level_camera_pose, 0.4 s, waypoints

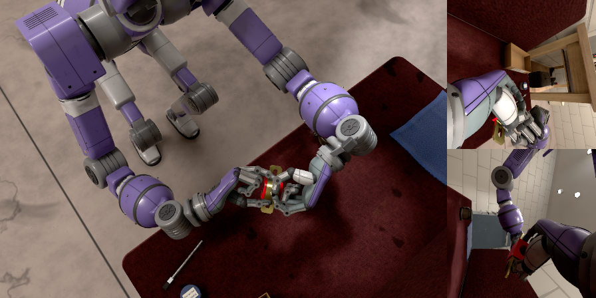R 53 822 315, 97 14 -17, 22 -58 78, 23, tips 18 22 124, 17 75 125, 6 45 63, -10 43 56. L 53 792 292, -100 5 -7, -9 -59 80, 0, tips 19 -36 106, 19 -53 108, 7 -45 62, -10 -44 55. Camera 986, -5 89 46, 100 6 0
R513706329597514483522442578023t500500500i500500500m500500500r500500500 L513698323400505493491441580000t500500500i500500500m500500500r500500500

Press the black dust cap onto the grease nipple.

R513705328598514484522441578009t495525492i501477495 L513699324400505493491440579000t500489494i503511492
